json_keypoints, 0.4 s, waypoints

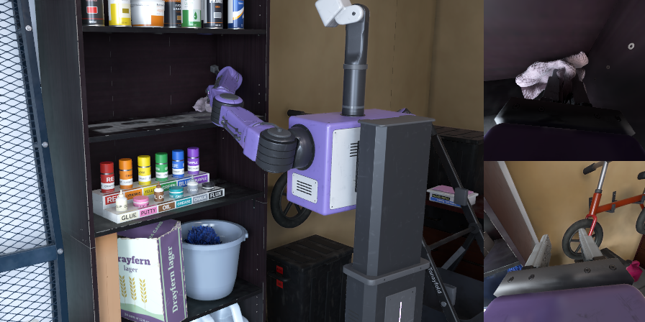R 457 -208 956, 99 -17 1, -17 -99 0, 55. L 800 28 1177, 85 -13 -52, -16 -99 -1, 22. Base. Camera -1059 1059 1422, 83 -52 -22, -53 -85 0
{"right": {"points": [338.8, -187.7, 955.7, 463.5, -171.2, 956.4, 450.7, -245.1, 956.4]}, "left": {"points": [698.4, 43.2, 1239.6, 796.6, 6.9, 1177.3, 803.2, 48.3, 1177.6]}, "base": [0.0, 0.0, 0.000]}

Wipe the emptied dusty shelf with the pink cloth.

{"right": {"points": [343.8, -187.9, 953.1, 468.5, -171.3, 953.2, 455.8, -245.2, 953.2]}, "left": {"points": [690.7, 37.1, 1226.5, 788.6, 2.0, 1164.5, 794.6, 34.2, 1164.5]}, "base": [0.5, 0.0, -0.001]}
